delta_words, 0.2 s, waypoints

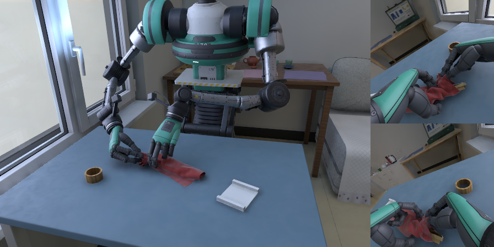R -165 443 787, 83 49 -26, -39 18 -90, 0, tips 14 39 126, 24 48 125, 7 51 127, -10 43 56, -22 42 51. L -103 454 790, -18 98 8, 35 -1 94, 52, tips 15 -13 124, 24 -80 125, 6 -80 125, -10 -40 66, -21 -39 60. Base. Camera 478, -1 39 92, 100 3 0

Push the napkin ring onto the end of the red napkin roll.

R right 1 up 1 away 2t502515495i498496498m499492496r499500500l501499501 L near 1 tipaway 0 open 4t500502500i500498500m500497500r500500500l501500500 B500500500
